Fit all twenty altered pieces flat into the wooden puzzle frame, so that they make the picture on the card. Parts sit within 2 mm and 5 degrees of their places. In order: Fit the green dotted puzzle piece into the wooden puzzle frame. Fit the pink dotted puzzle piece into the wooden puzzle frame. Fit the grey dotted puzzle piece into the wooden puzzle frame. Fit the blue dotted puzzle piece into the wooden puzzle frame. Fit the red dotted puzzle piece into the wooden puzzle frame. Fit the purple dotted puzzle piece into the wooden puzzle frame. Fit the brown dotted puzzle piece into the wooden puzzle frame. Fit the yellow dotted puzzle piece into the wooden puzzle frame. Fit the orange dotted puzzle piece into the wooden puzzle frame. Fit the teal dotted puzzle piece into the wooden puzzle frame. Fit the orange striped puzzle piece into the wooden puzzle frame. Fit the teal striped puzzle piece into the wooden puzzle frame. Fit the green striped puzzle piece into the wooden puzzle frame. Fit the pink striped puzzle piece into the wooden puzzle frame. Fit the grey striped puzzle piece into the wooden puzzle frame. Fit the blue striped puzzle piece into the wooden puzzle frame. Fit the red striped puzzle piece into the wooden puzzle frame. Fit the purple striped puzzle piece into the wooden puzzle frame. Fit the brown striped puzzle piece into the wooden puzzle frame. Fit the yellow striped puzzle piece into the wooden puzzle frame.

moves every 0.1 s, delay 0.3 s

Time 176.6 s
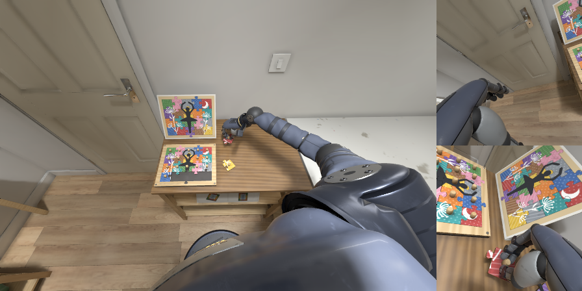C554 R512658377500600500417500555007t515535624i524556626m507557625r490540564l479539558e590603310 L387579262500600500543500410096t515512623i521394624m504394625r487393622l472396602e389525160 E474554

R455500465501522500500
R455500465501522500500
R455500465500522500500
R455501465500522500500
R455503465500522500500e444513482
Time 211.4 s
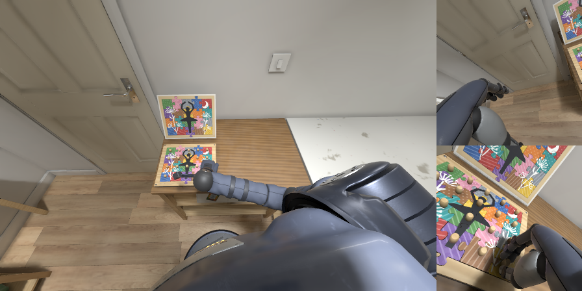C554 R486668329498600503510498600011t515533625i524557626m506560625r490540565l478539558e563629286 L387579262500600500543500410096t515512623i521394624m504394625r487393622l472396602e389525160 E474554

R513480508500491499500t500484500i500516500m500516500
R524478515500485499500l501500500e535482520
R532475521499479499500
R537475524499476499500
R538478524499474499500
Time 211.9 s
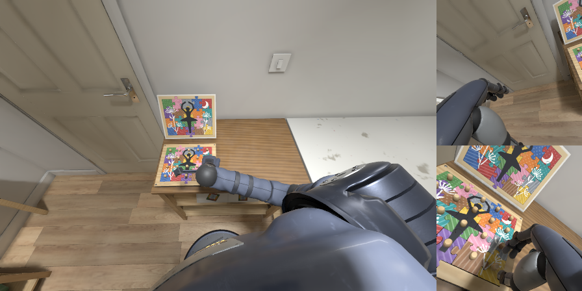C554 R488659330498600503503497600034t515522625i524572626m506572625r490540566l478539559e567627289 L387579262500600500543500410096t515512623i521394624m504394625r487393622l472396602e389525160 E474554

R537482523499474499500
R534486521499477500500
R526494517499483500500
R517500512500489500500
R509502506500495501500
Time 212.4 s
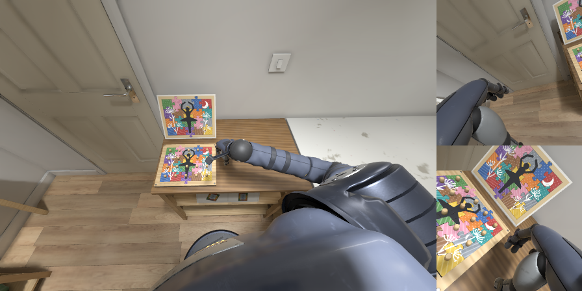C554 R507647342500600501460499592052t515513625i524580626m506580625r490540566l479539559e596607300 L387579262500600500543500410096t515512623i521394624m504394625r487393622l472396602e389525160 E474554

hold
R500500499500500500500
hold
R500500500
hold
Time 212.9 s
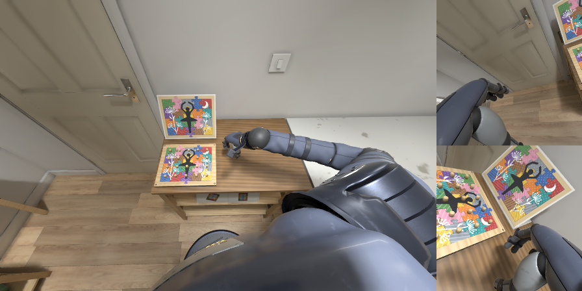C554 R516646348499600500444499583052t515513625i524580626m506580625r490540566l479539559e607594301 L387579262500600500543500410096t515512623i521394624m504394625r487393622l472396602e389525160 E474554

hold
hold
hold
hold
hold
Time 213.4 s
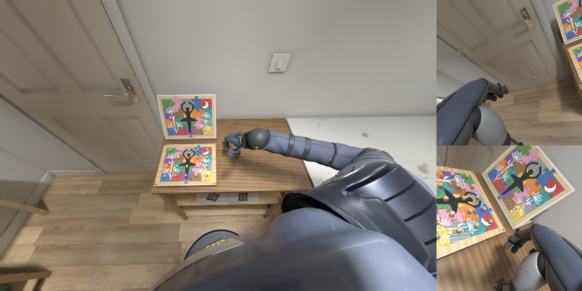C554 R515646347500600500444500583052t515513625i524580626m506580625r490540566l479539559e606594301 L387579262500600500543500410096t515512623i521394624m504394625r487393622l472396602e389525160 E474554

hold
hold
hold
hold
hold
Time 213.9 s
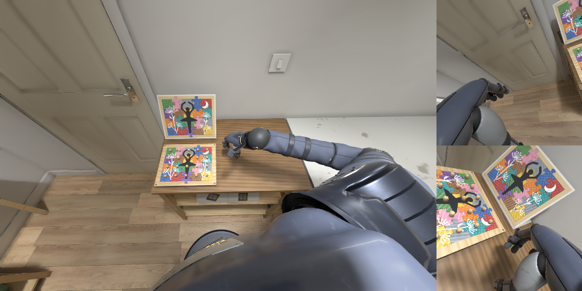C554 R515646347500600500444500583052t515513625i524580626m506580625r490540566l479539559e606594301 L387579262500600500543500410096t515512623i521394624m504394625r487393622l472396602e389525160 E474554

done
